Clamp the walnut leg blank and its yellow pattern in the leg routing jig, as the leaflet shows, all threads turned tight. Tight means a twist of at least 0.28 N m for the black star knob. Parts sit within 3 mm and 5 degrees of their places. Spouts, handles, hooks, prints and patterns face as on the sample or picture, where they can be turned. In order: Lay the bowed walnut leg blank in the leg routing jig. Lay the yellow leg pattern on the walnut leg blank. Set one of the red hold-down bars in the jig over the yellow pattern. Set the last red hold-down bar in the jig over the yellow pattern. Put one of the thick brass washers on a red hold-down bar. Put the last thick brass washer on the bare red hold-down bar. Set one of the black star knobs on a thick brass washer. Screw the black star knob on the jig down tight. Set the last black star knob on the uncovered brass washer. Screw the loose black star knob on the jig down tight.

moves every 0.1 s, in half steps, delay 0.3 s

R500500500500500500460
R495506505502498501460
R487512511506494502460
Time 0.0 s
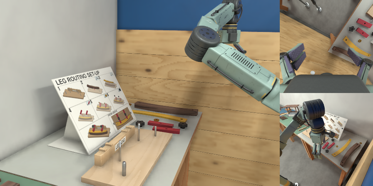C513 R601528537502600503401503487120e554505466

R471526523512486503460
R455540535517478505460
R446550545523474506463e476520473
R443554548526472505500e478520469
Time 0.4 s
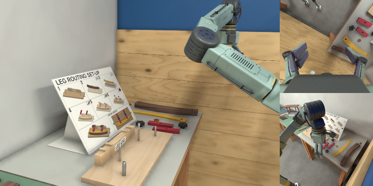C513 R599530538501600506401502484105e553506466

R440556550528470506500
R439554547526472503500
R436558551527470501500
R435560553524470503500e481530484
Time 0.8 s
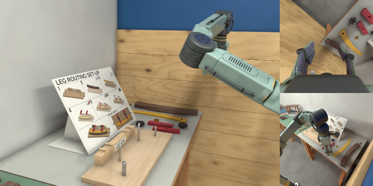C513 R587541548495597522406503465068e549510461

R432564556520468503500e488526499
R430566557514466502500e494526513
R428568557508464502500
R428570557501464504500
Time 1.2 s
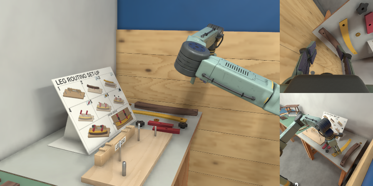C513 R573553559486592536416508446063e544517457

R431570555496464507500
R429572555493462509500
R432572552493462509500e526524570
R437570549495464509500e531524569
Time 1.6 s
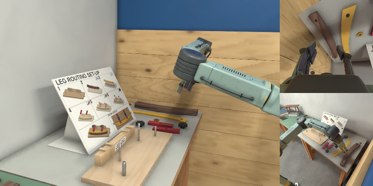C513 R558568571475591534432509427063e544523463

R449558540497470510500
R466544526498478508500
R482522514
R495508505501496502500
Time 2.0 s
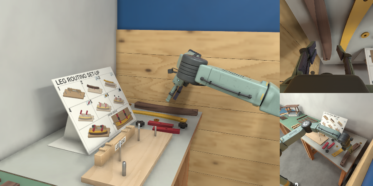C513 R544583581462590521454502411063e549528477

hold
hold
hold
hold
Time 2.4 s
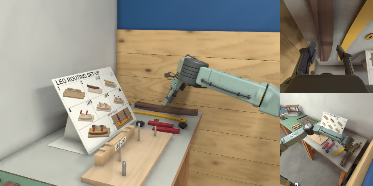C513 R541588584458589518461500408063e552531483

hold
R496506501
R493516502
R486528504
R484534506
R486530506
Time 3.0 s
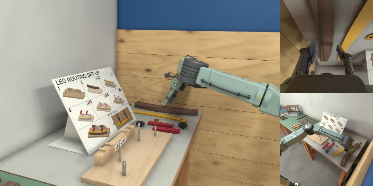C513 R540588584458589518461500408063e552532483

R490522506500500500472
R495514503
R496508501
hold
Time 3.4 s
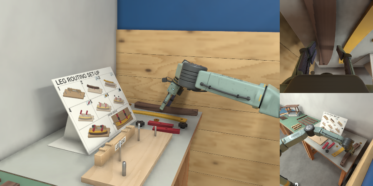C513 R537595585458589518461500408063e552536484

hold
R500500500
hold
hold
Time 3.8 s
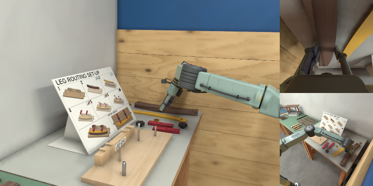C513 R536596585458589518461500408045e552537484

R500490500
R501478498e502484501
R503456488501496498500e499470489
R507440475501490496500e496464484
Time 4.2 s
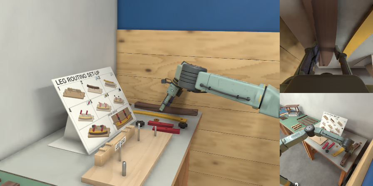C513 R536596585458589518461500408044e552537484

R510434451500480494500e490462470
R510436428500472492500e483460458
R508442413500468492500e478462444
R504448405498466491500e478466438
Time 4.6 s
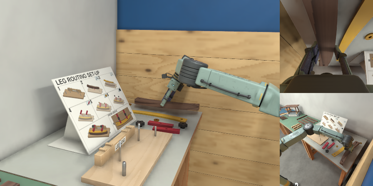C513 R538587581459590516465501406044e551532482

R498454402498466491500e478470436
R493458398498464491500e480472432
R490462395498464493500e481472426
R488466395498464493500e484476425
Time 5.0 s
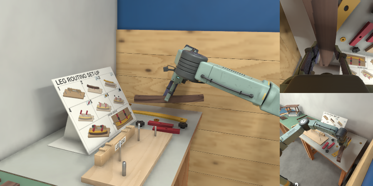C513 R539575563462592507488503401044e547524471

R484470394497464495500e488476424
R481474391497464495500e490480423
R480478393497464497500e493484421
R478480392497462497500e496486418
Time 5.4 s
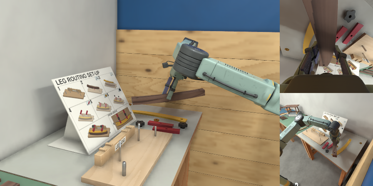C513 R537568541466594498514503401044e543518456

R476484392496462499500e501486423
R475488395494464498500e503488422
R472490392494464500500e507490421
R471492394496464501500e511490422
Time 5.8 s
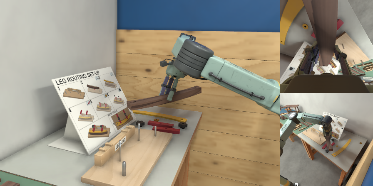C513 R532563518471595488540501408044e542515438

R471496394495466503500e513494423
R469500396495466503500e517494426
R467506395493464502500e518496428
R468510400493464504500e520498435
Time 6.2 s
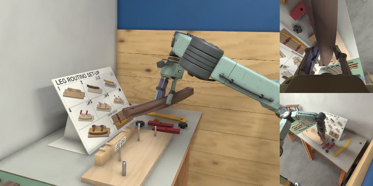C513 R527562496475594478562498422044e543513422

R465516401492466506500e521500439
R463522402494468507500e521506441
R462530406494468507500e517510447
R462542413493470509500e515514454
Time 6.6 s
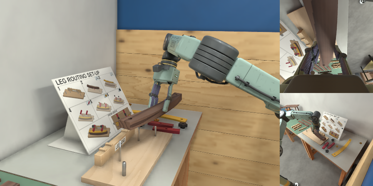C513 R520564474479592467581497441044e547512406

R467548433494480507500
R476546454497488503500
R486534475498494501500
R494520490
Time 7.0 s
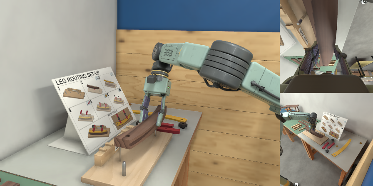C513 R512572454483590459592499461044e551514394

R500508500
hold
hold
hold
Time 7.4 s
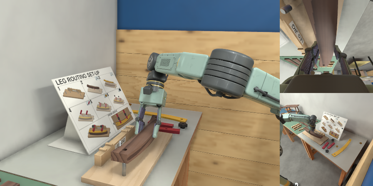C513 R509578449484589457593499464044e551518391

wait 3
R500504500
R498510499
R498510499
R500508500
R502512501
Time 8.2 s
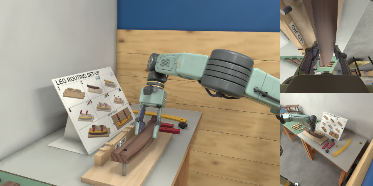C513 R509579449484589457593500464044e551519391

R502518501
R500524500e498506499
R500530500e496510499
R500532500e494516498
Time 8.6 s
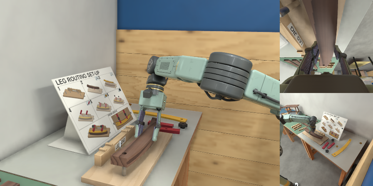C513 R509582449484589457593500464044e550520391

R500532500e497512497
R500522500
R500512500
hold
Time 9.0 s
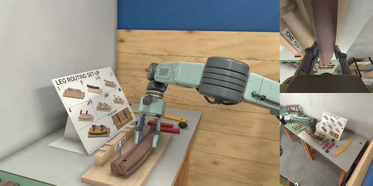C513 R509588449484589457593499464044e549523391

R502500501
hold
hold
R500500500500500500512
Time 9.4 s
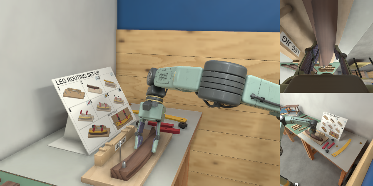C513 R509592449484589458593500464044e549524391

hold
hold
hold
hold
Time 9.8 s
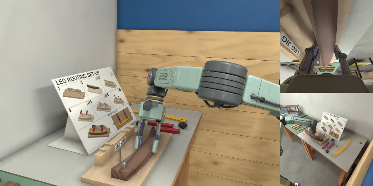C513 R509592449484589458593500464045e549524391

hold
R500490500
R500476500
R499456502502498501500
R500442506505496504500
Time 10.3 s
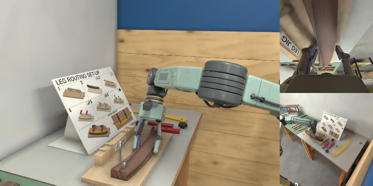C513 R509592449484589458593500464057e549524391

R502436521510490507500
R504440537518484509500e507474506
R507452558524480511500
R509468571525478513500
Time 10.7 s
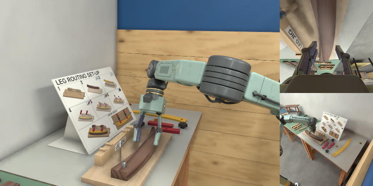C513 R509583450483590459594501465057e550521390

R510482582526476511500
R510492584528474510500e486502529
R511496586528474510500
R512500584528474510500
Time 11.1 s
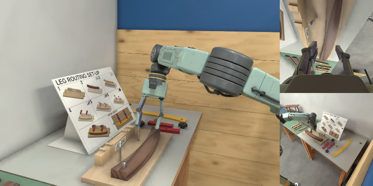C513 R510573461480594471597514480057e550518393

R509504586529476508500
R509506586529474506500e483512533
R512508591528474504500e482508541
R513510593527472501500e480512548
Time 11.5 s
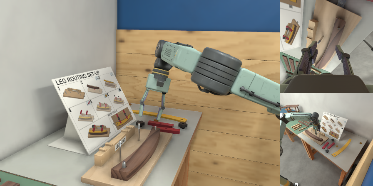C513 R513572479477596486597523502057e546519400

R514514599523470498500e479514561
R512514599520468495500e481514569
R515516602518466495500e482514580
R515518604515466492500e485516585
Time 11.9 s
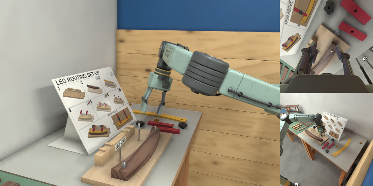C513 R515573499476597501594523526057e542522409

R515522604510464488500e490514597
R513524601506464487500e496516605
R516522600502466486500e503518609
R515524602500466485500e511522611
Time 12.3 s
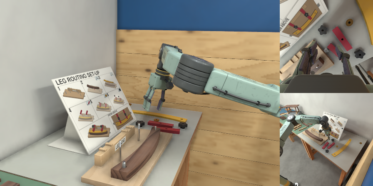C513 R518577520479597508585514551057e538524426

R514526597500464485500e518520613
R514528599499464487500
R513530593497466489500
R513532587497468489500
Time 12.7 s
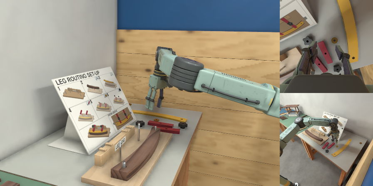C513 R521582542488599505570505572057e539528450

R508526560498476491500
R506518539499484496500
R501508517
R500504506500498500500
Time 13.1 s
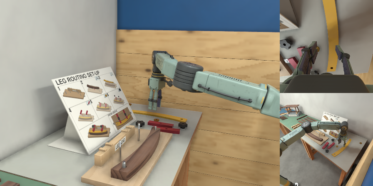C513 R524588562498600501549501587057e546534474

R498500499
hold
hold
hold
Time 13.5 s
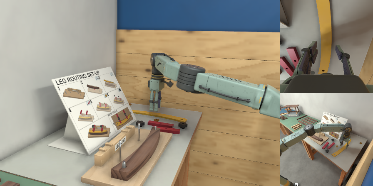C513 R525591567500600500542500591057e549537481

hold
R498508499
R498516499
R500526500e497508495
R499530502e499510498
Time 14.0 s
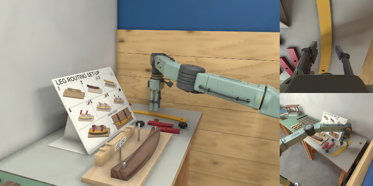C513 R525591567500600500543500591057e549537481

R500528500e498510499
R498522499500500500472
R500512500
R500506500
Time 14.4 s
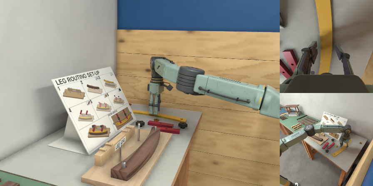C513 R524596567500600500543500590057e549539481

R500504500
hold
hold
R500490500500500500490
